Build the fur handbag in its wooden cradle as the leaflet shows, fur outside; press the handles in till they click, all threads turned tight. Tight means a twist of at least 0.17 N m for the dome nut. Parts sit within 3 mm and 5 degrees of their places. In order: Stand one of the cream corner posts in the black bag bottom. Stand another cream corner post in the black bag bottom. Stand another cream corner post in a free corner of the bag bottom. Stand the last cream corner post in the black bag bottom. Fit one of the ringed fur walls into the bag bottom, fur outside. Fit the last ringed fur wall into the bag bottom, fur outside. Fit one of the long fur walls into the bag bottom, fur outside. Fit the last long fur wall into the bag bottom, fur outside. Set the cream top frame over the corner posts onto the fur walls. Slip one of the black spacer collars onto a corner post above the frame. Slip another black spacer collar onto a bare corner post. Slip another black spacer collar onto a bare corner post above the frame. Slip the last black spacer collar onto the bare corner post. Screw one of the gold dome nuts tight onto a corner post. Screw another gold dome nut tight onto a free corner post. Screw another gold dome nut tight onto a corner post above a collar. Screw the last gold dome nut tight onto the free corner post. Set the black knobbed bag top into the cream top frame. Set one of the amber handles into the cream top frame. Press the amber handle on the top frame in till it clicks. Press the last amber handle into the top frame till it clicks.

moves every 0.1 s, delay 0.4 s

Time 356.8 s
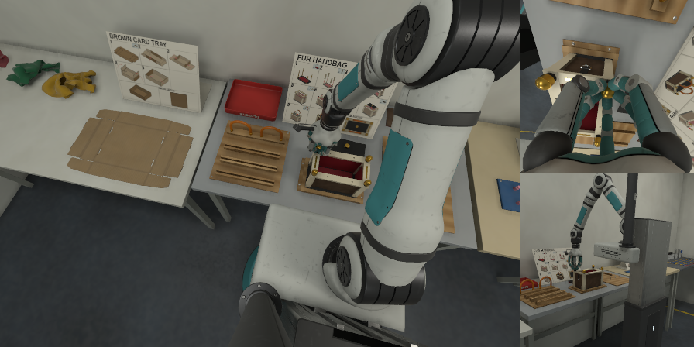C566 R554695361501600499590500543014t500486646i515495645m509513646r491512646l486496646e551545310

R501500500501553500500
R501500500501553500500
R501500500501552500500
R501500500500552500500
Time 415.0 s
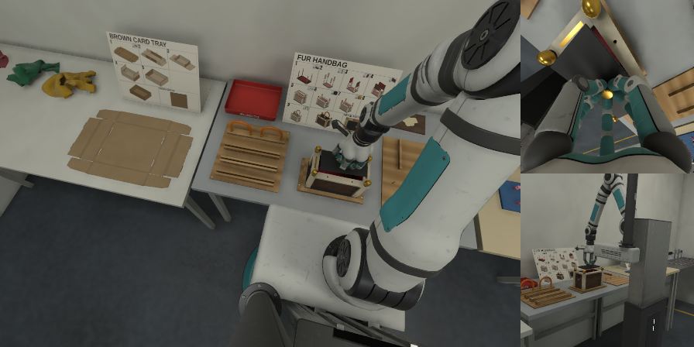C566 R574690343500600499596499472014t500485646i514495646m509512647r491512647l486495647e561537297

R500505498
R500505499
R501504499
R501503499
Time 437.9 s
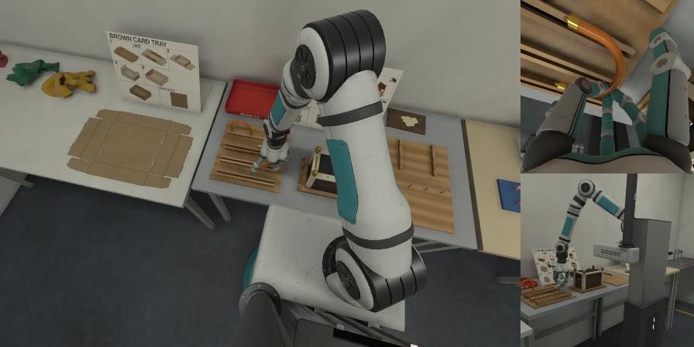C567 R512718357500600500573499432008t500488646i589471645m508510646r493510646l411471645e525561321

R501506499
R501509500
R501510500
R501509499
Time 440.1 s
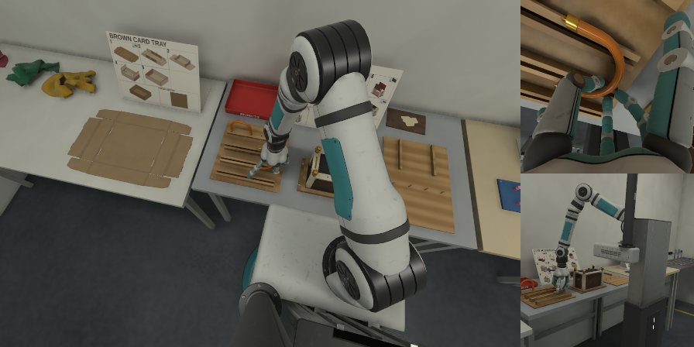C567 R512724358500600500573500432026t500479646i605466636m512517646r488517646l392465634e524566324

R504495506500479500500l496499496
R505497507500476500500
R505497507500476500500
R504497505500481500500
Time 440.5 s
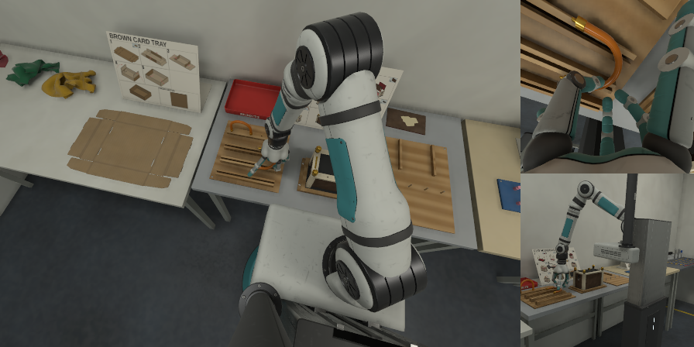C566 R513719359499600500578500438026t500479646i612463630m512517647r488517646l391465633e526562322

R503498503501488500500
R502499502501494500500
R501499500500498500500
hold
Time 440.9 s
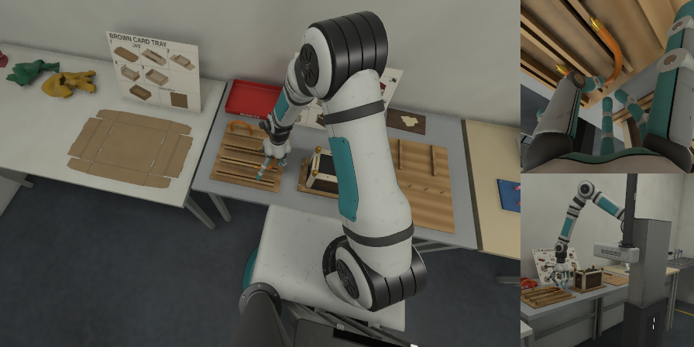C566 R514718362500600499595500468026t500479646i611464631m512517647r488517646l391465633e528562322

hold
R501504499500499500500m499499500l496498496
R501509499500498500500t500504498i501500499m498497498r501497499l497499497
R500511499t500501500i502500498m499499500r500499500l496498496
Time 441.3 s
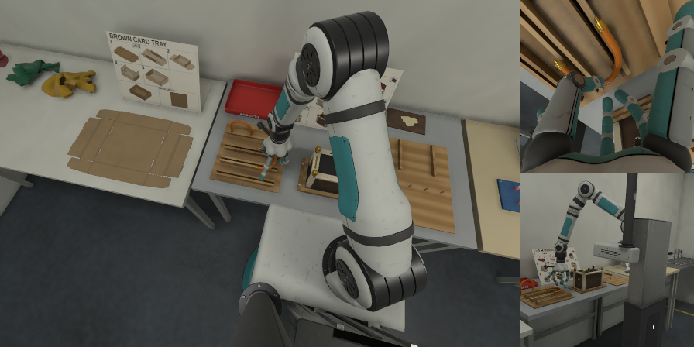C566 R515718363500600500597500477026t500479646i611464631m512517647r488517646l391465633e528562323

R500511499501499500500t500501500m499499500
R501511498t500503499i500500499m498497499r502498499l499499499
R501511498t500500501i503499497m500500501r500500501l497499497
R501509499500500500500t500501500i503499497m499499500r501499500
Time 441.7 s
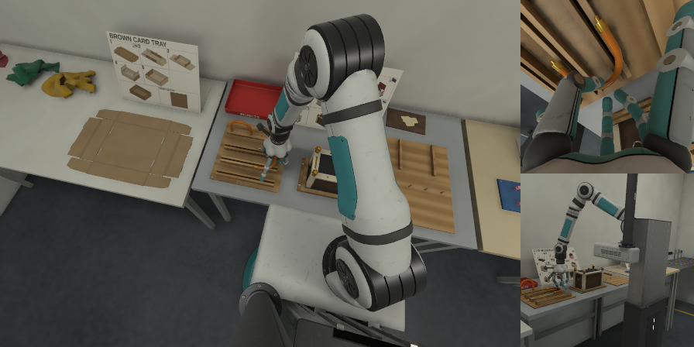C566 R515720363500600500598500478023t500481646i610464631m511515646r488516646l391465633e528564324

R500507499t500499501i502499498m501502501r500500501
R500504499i502499498l497499497
Rm501501500
R501499499i504499496
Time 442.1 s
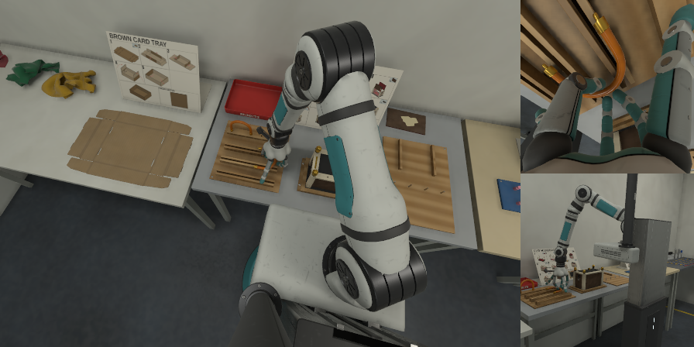C566 R515726363500600500598500479020t500482646i609465633m510514646r489515646l390464632e527568326

Rt500501500m500498500r501498500
Rt500505500m498496500r503496500
Rr503496500
Rt500505500m497496500r503495500l498500498
Rt500505500m497496500r503495500
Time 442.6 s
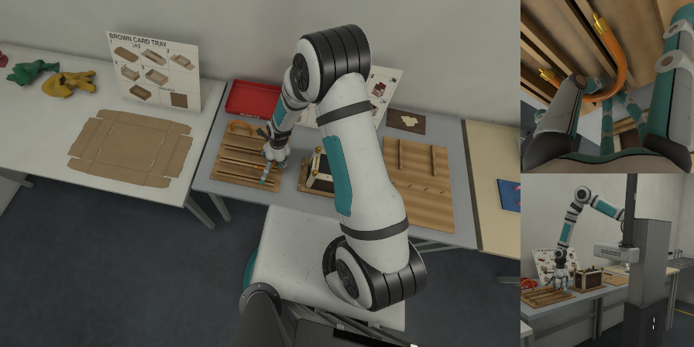C566 R515727363500600500598500479021t500481646i609465633m510515646r489515647l389464631e526570327

Rt500505500m497496500r504495500
Rt500505500m497495500r504495499
Rt500500499m496495500r504496501
Rt500503498m497497498r503496497l498499498
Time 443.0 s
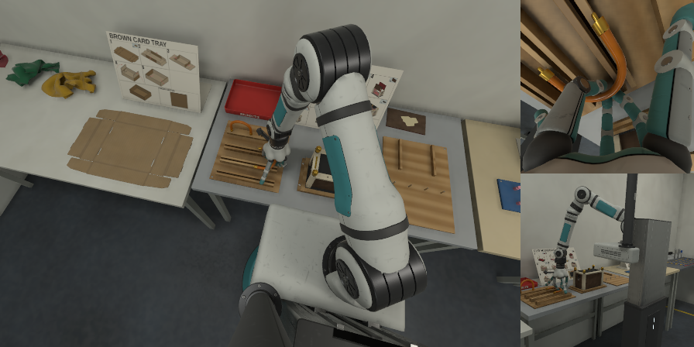C566 R515727363500600500598500479011t500487647i609465633m508511647r492511647l389464631e526570327

Rt500506496i500500499m496496495r505495495l501500500
Ri497501502l503501503
Rt500506497i496501503m496496496r505495496l504501504
Rt500505498i498500502m496496498l503501503
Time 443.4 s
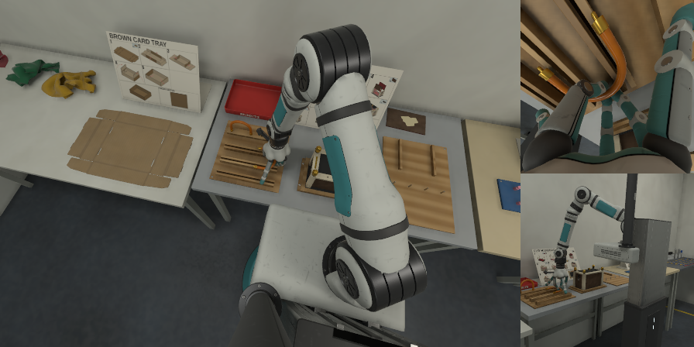C566 R515727363500600500598500479005t500489647i609465633m507508649r493508649l390465632e526570327

Rl503501502
Ri501500499l503501502
R501498499r504496497
R500494499t500503499i499500500m496498498r504497498l503501502
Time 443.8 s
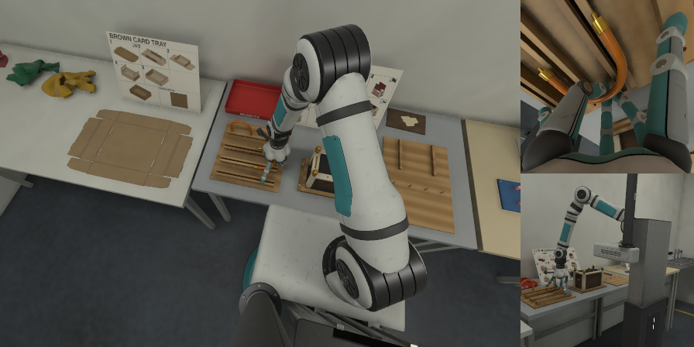C566 R515727363500600500598500479001t500492645i602467638m507507646r494506647l394466636e526570327

R500490499t500502499i499500501m497498498l502501501
R499488499i499500501m497499498r503498498l501500500
R499487499t500502499i499500500m497499499
R497486500t500501499i504499497l497499498
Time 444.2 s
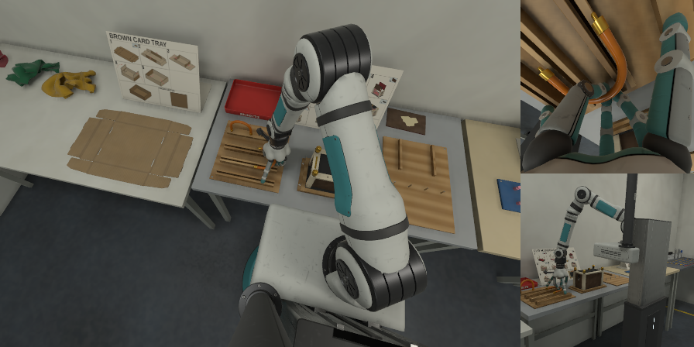C567 R515727363500600500598500479001t500492646i602467638m507506647r494506647l398467638e526570327

R497486500l496499498
R496486499t500501500i503499497r503499499l496499497
R495486500i503499497
R494488500m498500499l496499497
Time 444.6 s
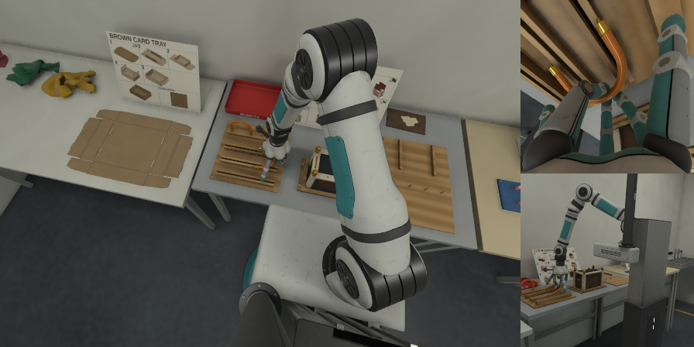C566 R514722363500600500598500479001t500492646i601467639m507507647r494506647l399467639e527566325

R494488501i501500499
R493489501m497499499r503498499
R492489501
R491489500i501500500
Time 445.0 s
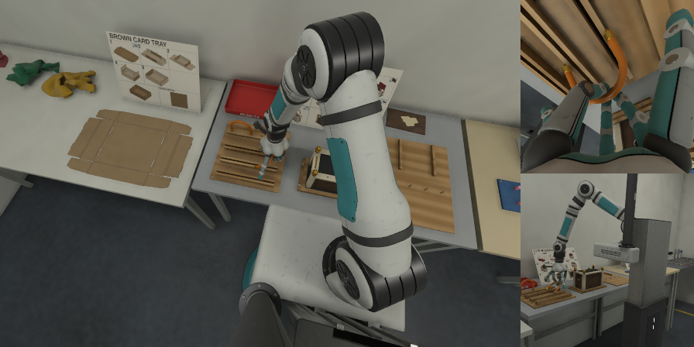C566 R512716364500600500598500479001t500492646i606466635m507506647r494506647l398467638e526562322

R491490501l498499498
R490492501
R489492501i501499499
R489492501i502499498
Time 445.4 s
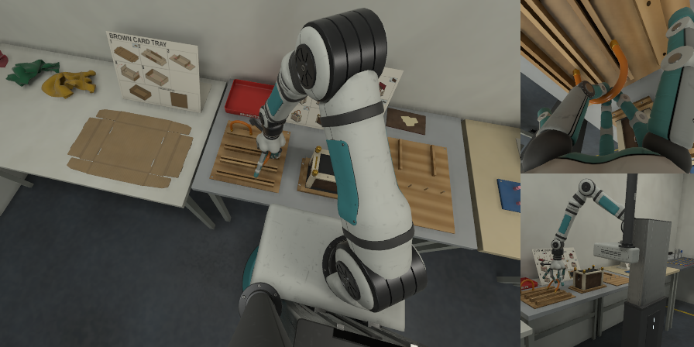C566 R508712364500600500598500479001t500492646i606466635m507506647r494506647l392465634e525559320

R489493502
R489494501
R488495501
R489493502
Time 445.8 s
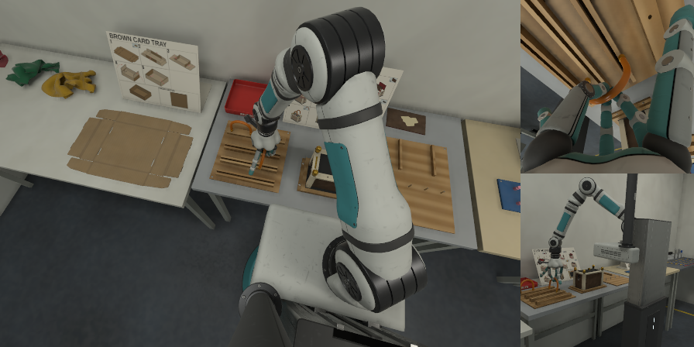C566 R503709365500600500598500479001t500492646i608465634m507506647r494506648l393465634e524558318

R490491501
R492491500
R493492500
hold
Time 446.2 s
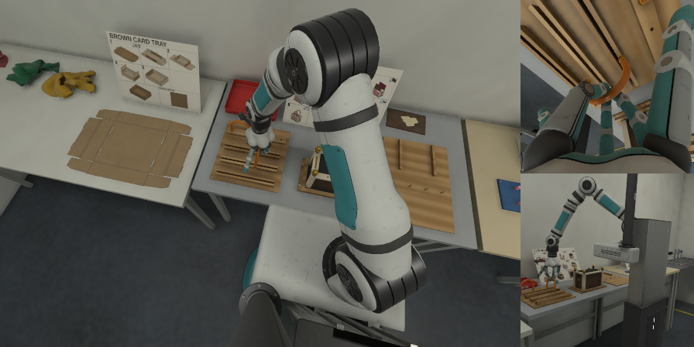C566 R498706367500600500598500479001t500492646i608465634m507506647r494506648l393465634e521558317

hold
R501499499
hold
Rt500504498m496497498r505496497
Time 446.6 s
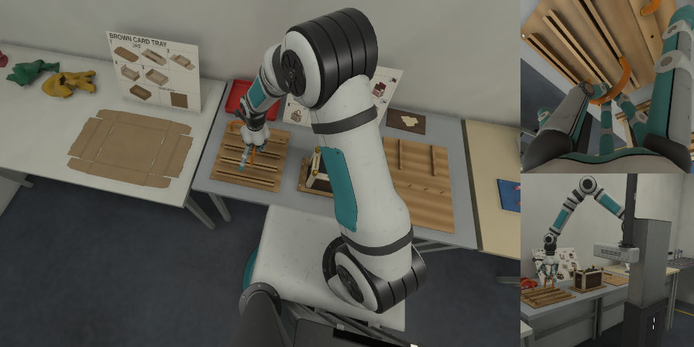C566 R494703367500600500598500479001t500492646i608465634m507506647r494506648l393465634e520557315

Rt500513492i501500499m491490492r510489491l498499499
Rt500523483i499500501m485482484r516482483l501500500
Rt500528476i497501503m481478478r519477477l503501503
Ri496501503l506502505
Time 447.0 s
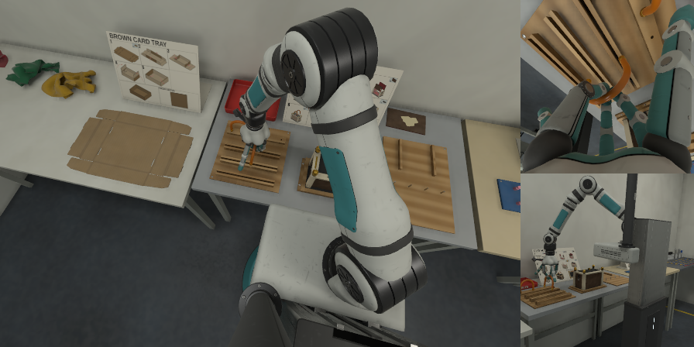C566 R494703367500600500598500479001t500492646i608465634m507506647r494506648l393465634e520557315

Rt500526478i495502503l506502505
Ri496501503l506502504
Ri495502504l503501502
Ri494502504l502501501
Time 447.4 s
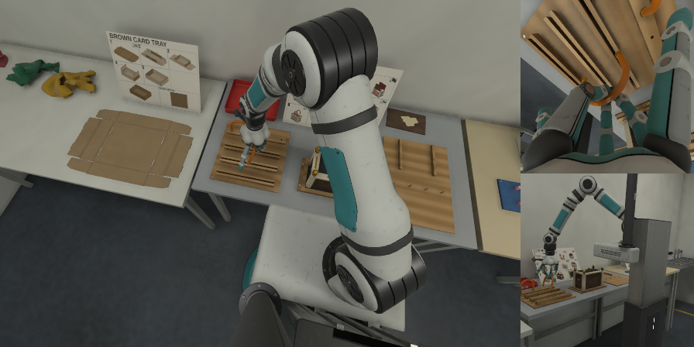C566 R494703367500600500598500479000t500496644i605466636m506504646r495504646l394465635e520557315

R501499499500499500500i498501501l504501502
R502499500500495500500
R503499500500489500500i499500500l505502503
R505500500500480500500i496501502l505502503
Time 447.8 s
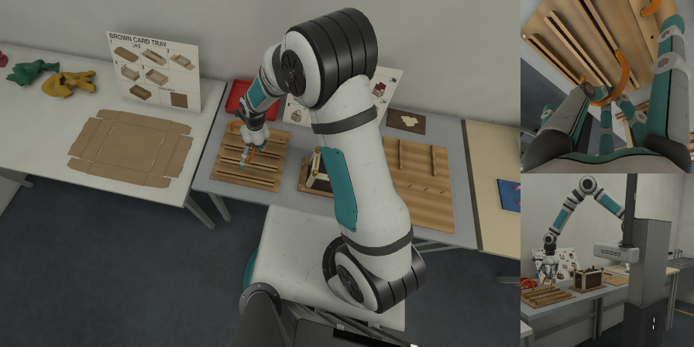C566 R494703367500600500598500479000t500497644i600468640m506504646r495504646l401468640e520557315

R507500501500472500500
R508500501500468500500i495501502
R508500501500466500500i496501502
R508500501500466500500i496501502
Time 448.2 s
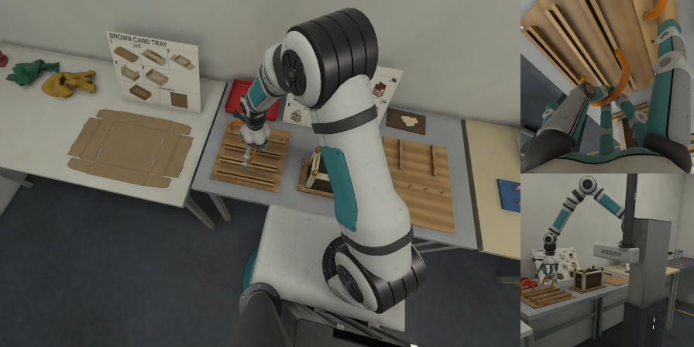C566 R495703368500600500600500491000t500497644i597469641m506504646r495504646l405469643e520557315

R508500502500466500500i497501501
R508501502500467500500
R508501501500467501500
R508500501500466501500
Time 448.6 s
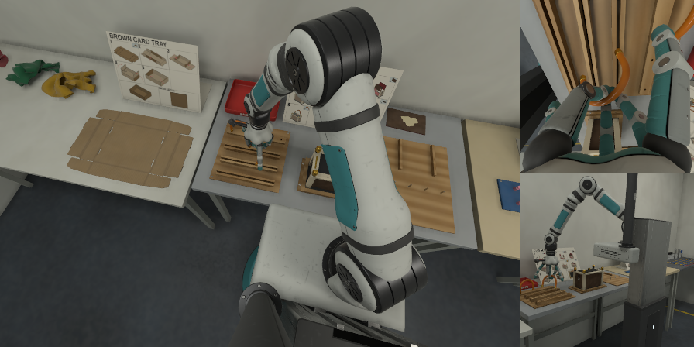C566 R498704369500600500592500539000t500497644i592470644m506504646r495504646l408470644e522557316

R508500501500467500500
R507502501500471500500
R506505501500477500500
R504511500501487500500
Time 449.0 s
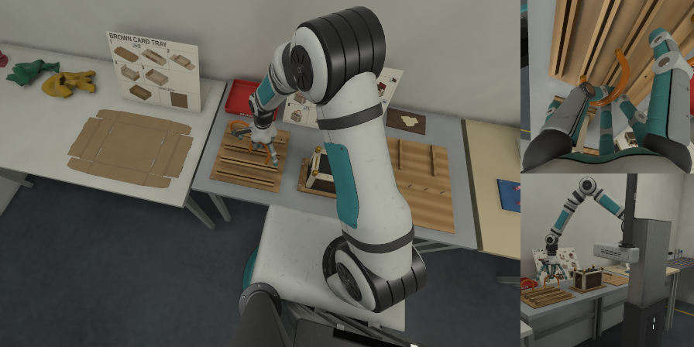C567 R501705370500600500561501579000t500497644i589471645m506504646r495504646l408470644e523557317

R502517499501494500500
R501518499
R500514499
hold
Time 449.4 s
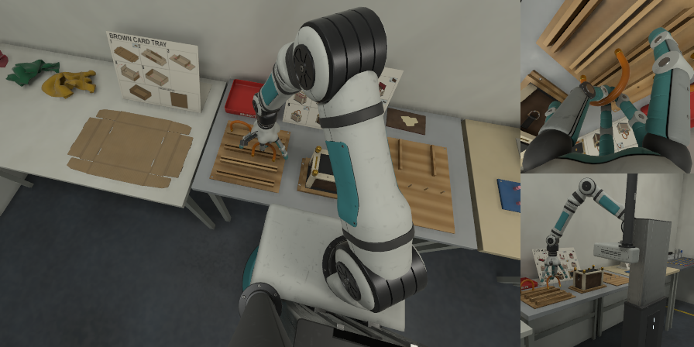C566 R504707371500600500526500597000t500497644i589471645m506504646r495504646l408470644e525558319

R501501498
hold
R501499499
R500499499t500523481m483481481r518480480l501500500
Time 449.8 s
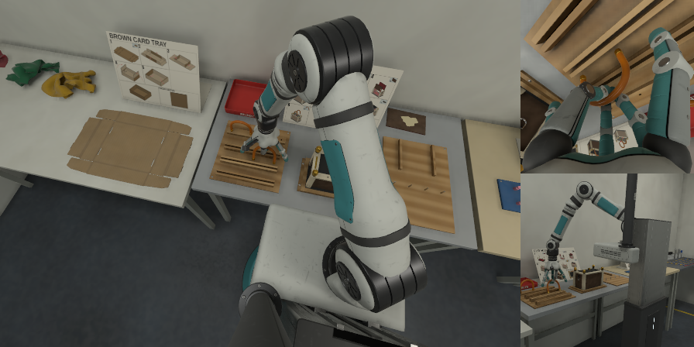C567 R504714371500600500523500597000t500497644i589471645m506504646r495504646l408470644e523563322

R500500496t500518487i499501501m486485486r515484485
R499500493t500513491i498501501m489489490r511488489l502501501
R499499491t500508495m492493494r509492493l503501501
R499499490t500506496i499500500m493495495r507494494
R499499490t500505497i501500500m494496496r507495495l501500500
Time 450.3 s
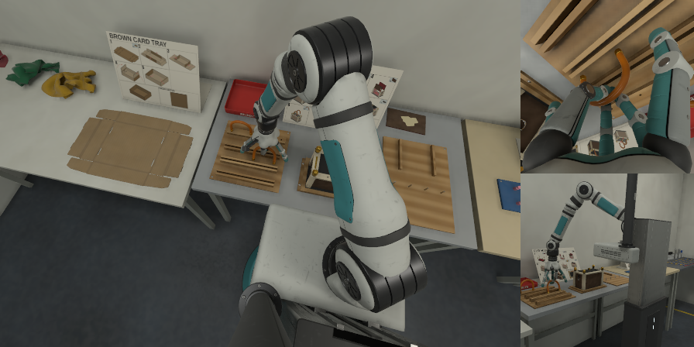C567 R504714371500600500523500597000t500497644i589471645m506504646r495504646l409470645e523564322

R499499490t500504498m495497497r506496496
R499498490t500503499i503499499r505496497l498499499
R499498490t500502499i504499498m496498498l496499498
R498498491i506498497r505497498l494498497
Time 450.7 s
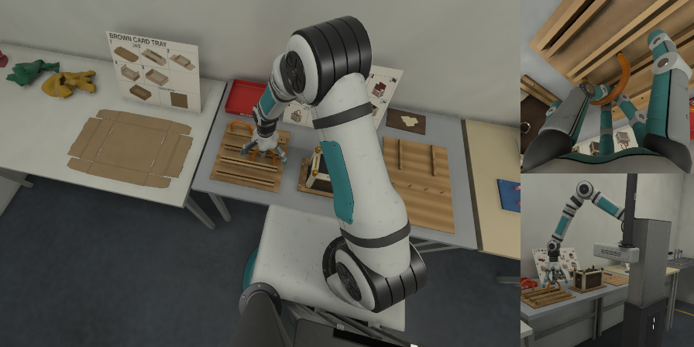C566 R503715367500600500523500597000t500495645i587472646m506505646r494505647l412471646e522563321

R499499492t500502499i507498496l493498497
R500499495i506498496m496498498l493498496
Rt500502499i506498497l494498497
Ri505498497l495499497
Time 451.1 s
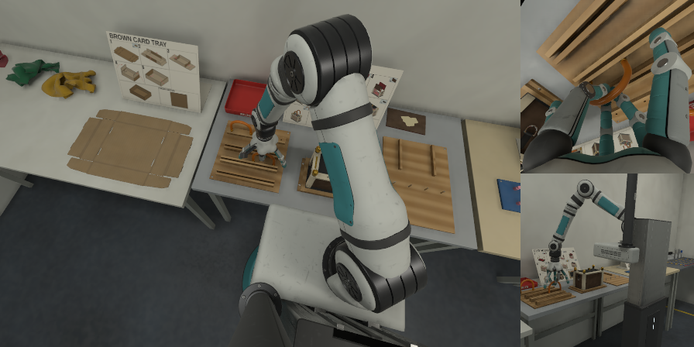C566 R503715364500600500523500597000t500494646i590471645m507505647r494505647l411471645e521561320

Rt500502499i504499498r504498497l496499498
Rt500504498i503499498m495497497r506496496l497499498
Rt500514491m490489491r511488490
Rt500523482i498500501m484482483r517481482l500500499
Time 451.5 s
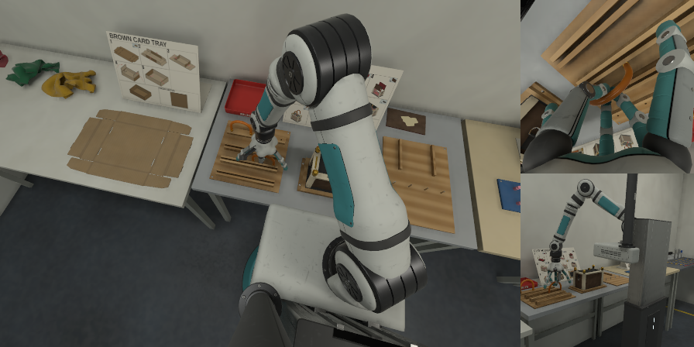C566 R502715362500600500523500597000t500494646i597469641m507506647r494505648l403468641e521561319

Rt500527477i495501503m481478478r519477477l503501502
R501498499i494502504l506502504
R501495500i493502504l507502504
R501491500i494502503l506502504
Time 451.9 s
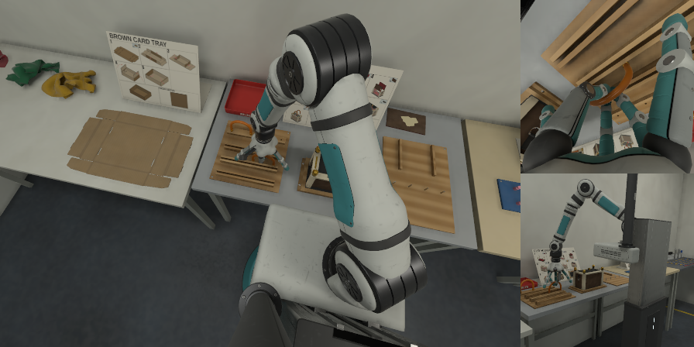C566 R502715362500600500523500597000t500495645i602467638m506505646r494505647l398467638e521561319

R501485500l505501503
R501480500i496502502l505501502
R501481499i497501502l502501501
R501485498l502501501
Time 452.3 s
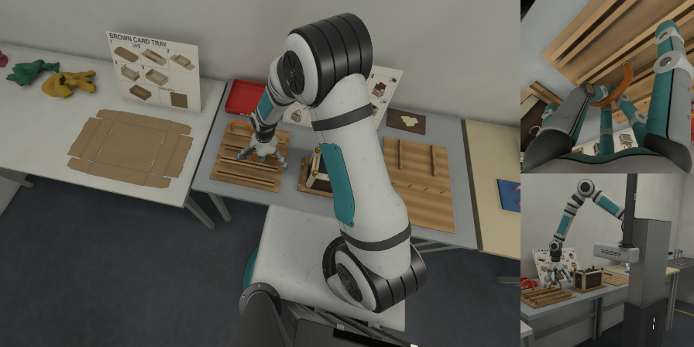C566 R502714362500600500523500597000t500497644i595469642m506504646r494504647l404469642e521560319

R500491499l502501501
hold
hold
hold
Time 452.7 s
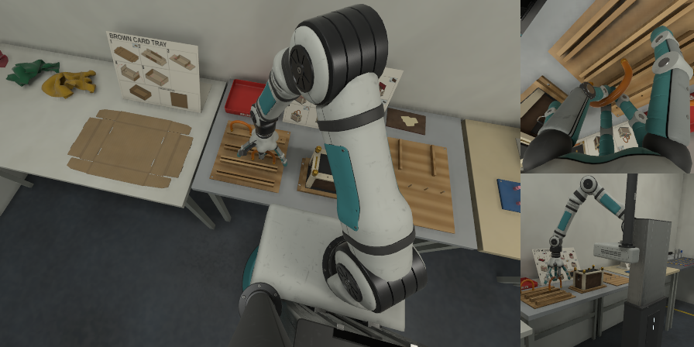C566 R502706362500600500523500597000t500497644i590471645m506504646r494504647l409470644e523556316

R501492499
R502484498
R507470498
R514459498
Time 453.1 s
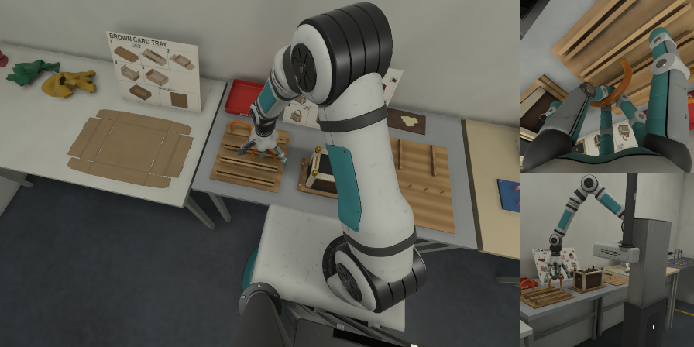C566 R502705363500600500523500597000t500497644i590471645m506504646r494504647l411471645e523554315

R527454496
R540455495501500499500
R551461495
R557468494501501499500
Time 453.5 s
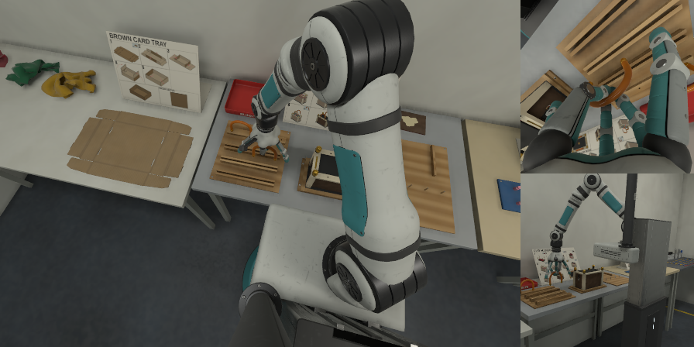C567 R504696362500600500523500597000t500497644i590471645m506504646r494504647l411471645e526550311

R560475493501501499500
R562481493502501499500
R564487493502501499500
R565492493
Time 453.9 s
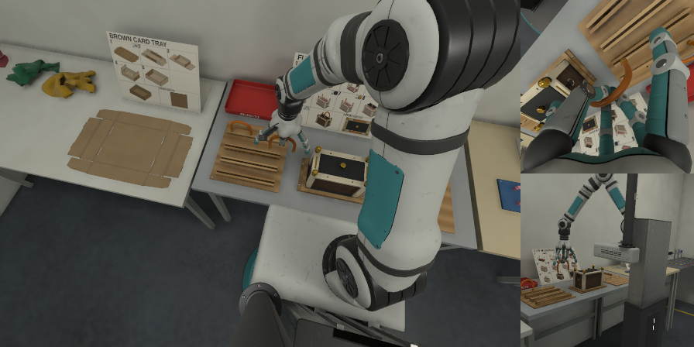C566 R522678361500600502523498597000t500497644i590471645m506504646r494504647l411471645e537537298

R565498493502500498500
R563505494
R553514494501501499500
R540521496501501499500
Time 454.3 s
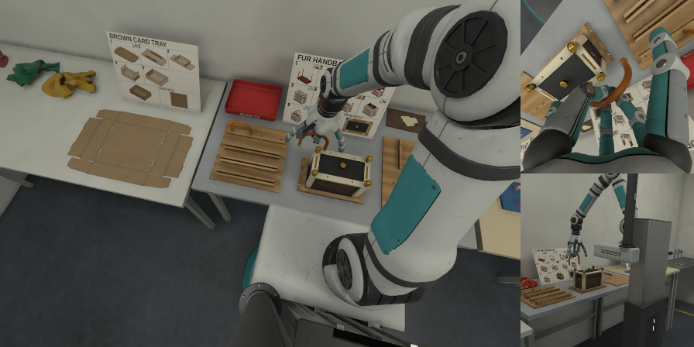C566 R549671358500600505525495597000t500497644i590471645m506504646r494504647l411471645e548532288

R523520497
R509516498
R502509499
hold
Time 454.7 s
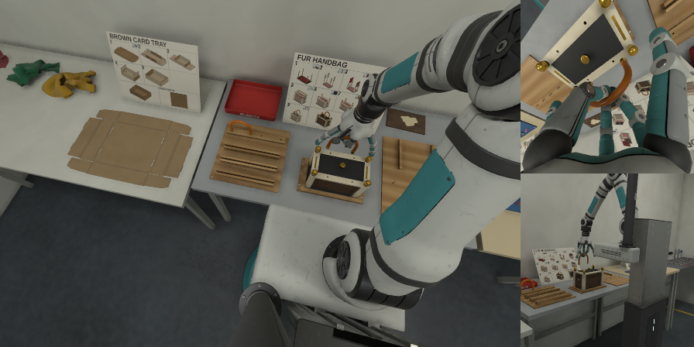C566 R573674355501600507525493596000t500497644i590471645m506504646r494504647l411471645e557532288

hold
hold
R500501499502500500500
R500503500503500500500
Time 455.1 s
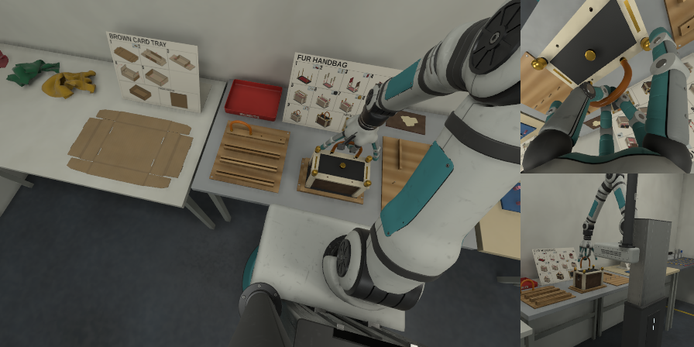C566 R577680355502600507525493597000t500497644i590471645m506504646r494504647l411471645e560535293

R501504500503499500500
R501504500
R501502499501500500500
hold
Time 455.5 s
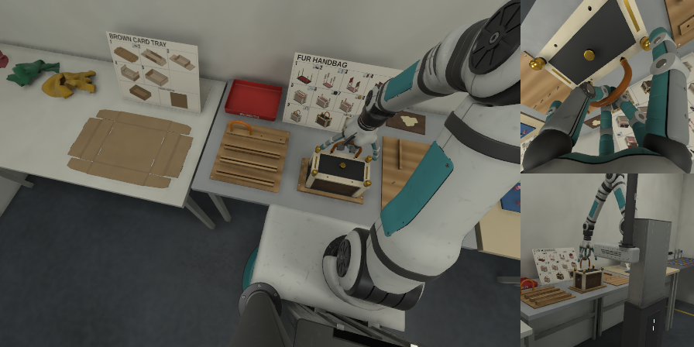C566 R577681355502600509525491596000t500497644i590471645m506504646r494504647l411471645e560535293

hold
R500502498
R500504498
R501505498
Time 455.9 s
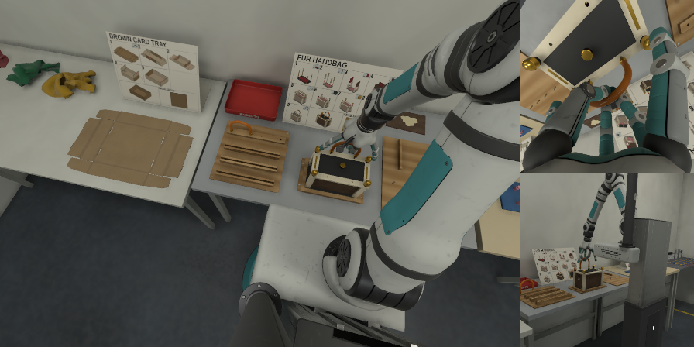C566 R577682356502599511524489596000t500497644i590471645m506504646r494504647l411471645e561535294

R501505499
hold
hold
hold
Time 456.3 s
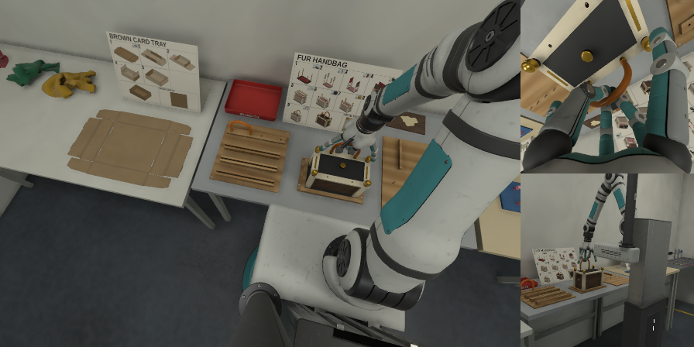C566 R577684355502599511525489596000t500497644i590471645m506504646r494504647l411471645e561536295

hold
Rt500518486i506498496m486484485r515484484l493498496
Rt500504497i513496492m494495496r506495495l487496492
Rt500494502i515495491m500503500r500503500l487496492
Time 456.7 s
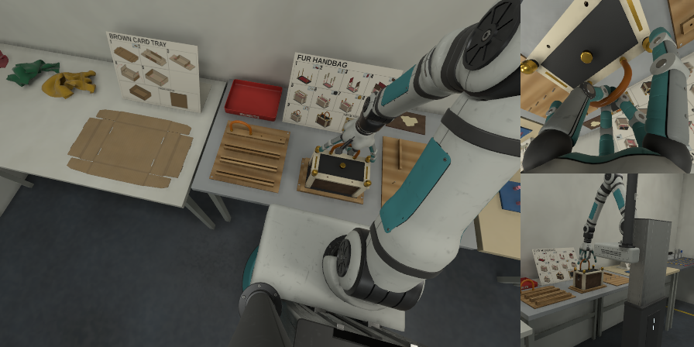C566 R577685355502599511525489596000t500497644i590471645m506504646r494504647l411471645e561536296

Rt500491502i515495490m502506500r498506500l487496491
Rt500488502i511496491m503508500r497508500l490497493
Rt500487502i507498494m505510501r495510500l492497494
Rt500491501i505499496m505508501l494498495
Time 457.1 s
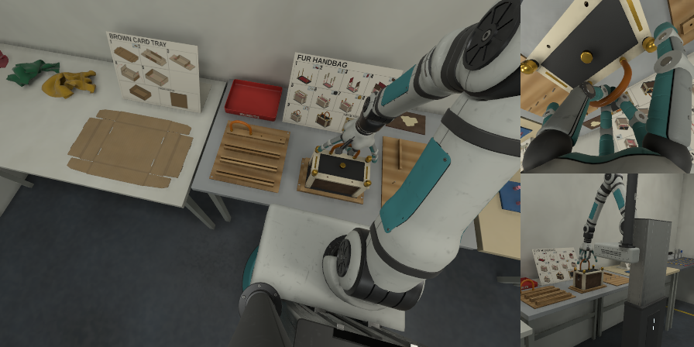C566 R577685356502599511525489596000t500495644i597468641m506505646r494505647l403469641e561536296

Rl496498496
hold
hold
Rl499500499
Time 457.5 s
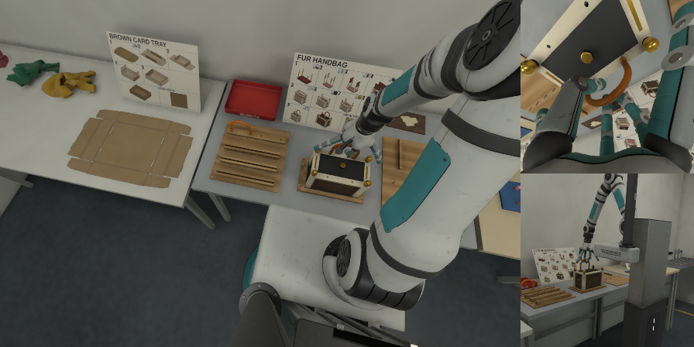C566 R577685356502599511525489596018t500482647i611464631m510514646r490513646l391465632e561536296

R501496499499500500500
R501493499497499500500
R501491499495499501500
R501490499494500501500
R501490500495500501500
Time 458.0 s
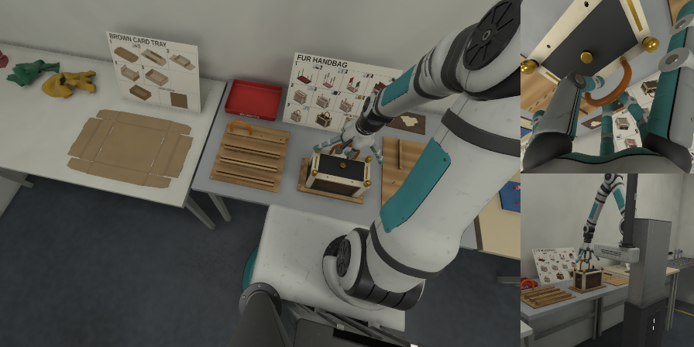C566 R577685355502599511525489596026t500479647i612464630m513517647r488516647l388463629e561536296

R501492499496499501500
R501495498
hold
hold
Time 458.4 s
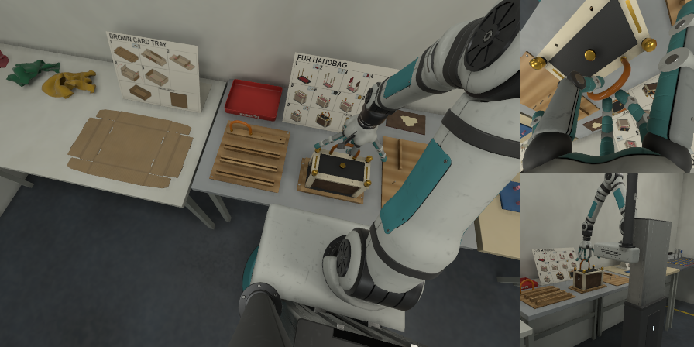C566 R577681355501600503524496597026t500479647i612464630m513517647r488517647l387463629e561536296

Rt500502500m498498500r501498500
Rt500506500m496495500r503496500
Rr503496500
Rt500506500m496495500r504495500
Rt500506500m496495500r504495500
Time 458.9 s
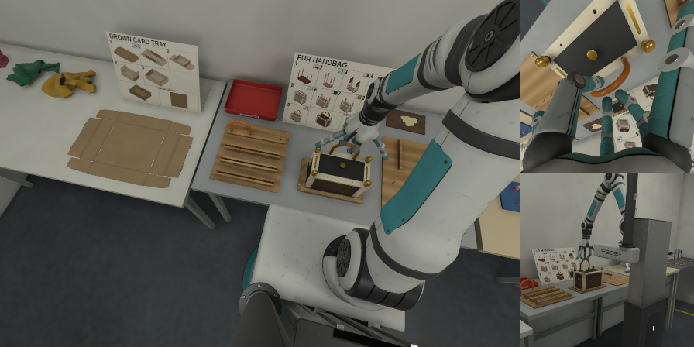C566 R577679355500600501523499597026t500479647i612464630m513517647r488516647l387463629e561536295

Rt500506499m496495499r504495499
Rt500501499m498498499r501498499
Rt500512492i499500500m493489492r507490493l501500502
R500500499t500523483i497501503m487481484r513482485l503501503
